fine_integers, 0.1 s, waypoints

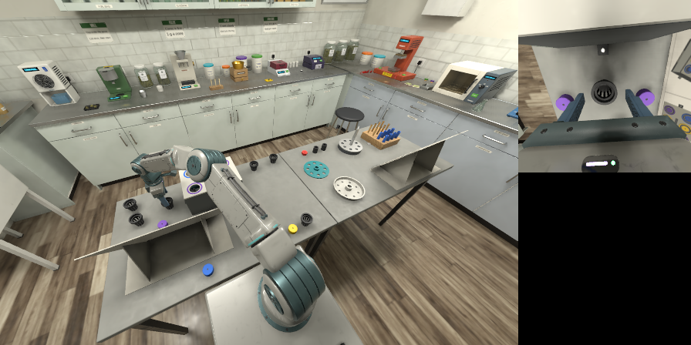R 662 317 929, 0 0 -100, -100 0 0, 76. Base. Camera -3 116 1623, 64 -30 -71, -42 -91 0
66197,31679,92938,22239,-22164,57,7564,0,0,0

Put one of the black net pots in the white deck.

66197,32100,91426,22075,-22340,-5,7564,-4,1,6
